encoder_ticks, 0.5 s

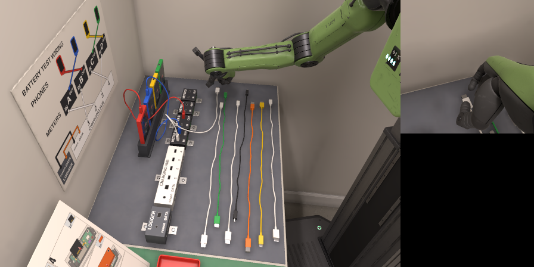R joints 3 36 81 -102 147, 363 -531 41, 25 -27 -93, -83 -55 -6, 14, tips 17 26 106, 17 67 108, 6 43 75, -10 40 66. Torso joints 819. Base. Camera 573 451 824, -10 -68 -73, -99 15 0
2085,2453,2974,891,3717,14,17,26,106,17,67,108,6,43,75,-10,40,66,819,0,0,2048

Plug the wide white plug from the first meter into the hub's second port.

2245,2400,2740,788,3928,14,17,27,106,17,67,108,6,43,75,-10,40,66,819,0,0,2048
